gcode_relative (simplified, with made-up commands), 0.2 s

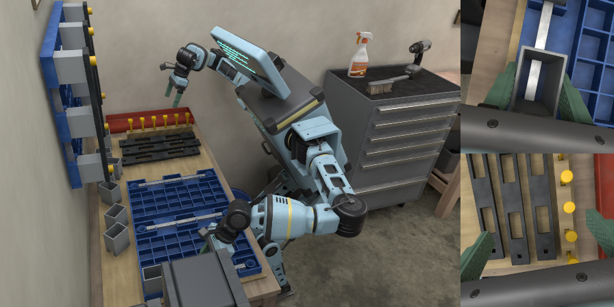R 457 -350 230, 37 3 -93, 9 -100 0, 110. L 536 479 79, 50 -1 -87, -1 -100 0, 46. Base. Camera 738 1171 974, -30 -77 -56, -94 33 5

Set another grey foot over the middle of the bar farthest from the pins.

T2 G91 G1 X-0.4 Y-0.2 Z-0.6 A0.0 B0.0 C0.0 S38.2
